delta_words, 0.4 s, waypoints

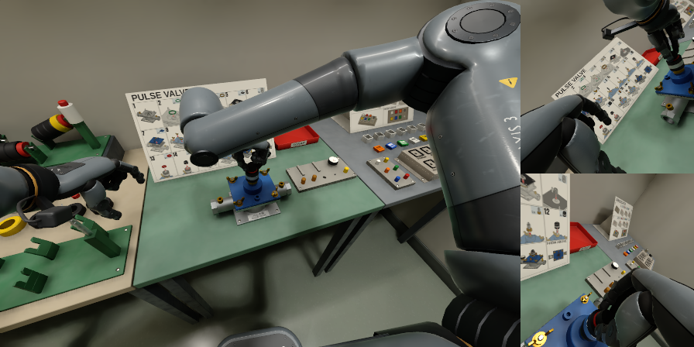R -25 351 387, 1 100 3, 83 -3 55, 19, tips 16 29 123, 25 64 124, 6 65 124, -14 43 57. L -290 315 249, 3 98 19, -10 19 -98, 46, tips 17 -4 124, 27 -89 125, 6 -44 75, -13 -40 66. Base. Head -8 45. Camera 534, 0 71 71, 100 0 0

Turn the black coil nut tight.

R right 3 up 1 near 1 ccw 2 close 1t500499500i500501500m500501500r500499500 L right 1 near 1 tipaway 0 open 1t500500500i500500500m500500500r500500500 B500500500 E500500
